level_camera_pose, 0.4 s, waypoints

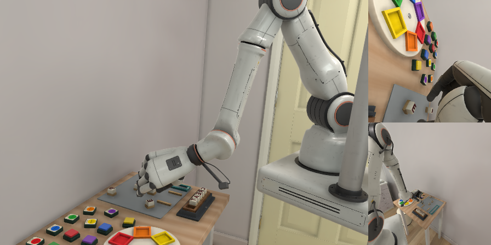R -80 459 916, -39 71 59, -83 0 -56, 26, tips 22 34 177, 21 100 178, 9 62 105, -14 57 94, -30 55 84. Base. Camera 1326, 1 24 97, 100 -6 0
R480615479461571559417500444026t500500500i500500500m500500500r500500500l500500500 B500500500

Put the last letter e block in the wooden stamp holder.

R480617479461571559417500444020t500505500i500495500r500499500
